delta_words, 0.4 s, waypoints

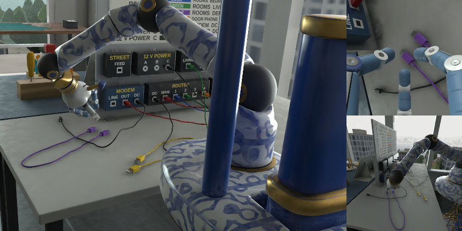R -238 424 1242, 34 71 62, -31 71 -64, 30, tips 0 -23 147, 20 12 147, -20 12 147. Base. Camera 1315, 2 32 95, 100 -7 0

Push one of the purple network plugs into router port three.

R right 2 down 32 away 18 ccw 1 open 1t500499500i501501500m500500500 B500500500
